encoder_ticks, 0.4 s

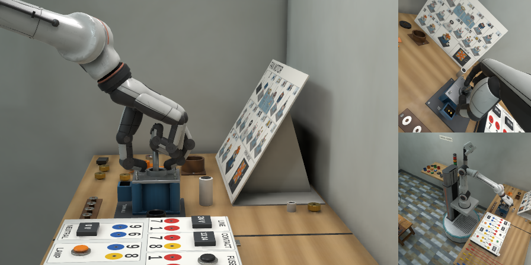R joints -12 -10 120 -3 39 -21, 547 144 82, 0 0 -100, 95 32 0, 18, tips 25 38 155, 26 92 157, 9 64 89, -15 61 79, -31 60 72. Torso joints 302. Base. Camera 672 -1046 390, -4 98 -19, 100 4 0
1908,1936,3412,2015,2491,1807,18,25,38,155,26,92,157,9,64,89,-15,61,79,-31,60,72,302,0,0,2048

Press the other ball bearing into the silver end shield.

1911,1924,3375,1994,2547,1797,23,25,36,155,25,98,157,9,62,98,-15,59,84,-31,57,76,302,0,0,2048
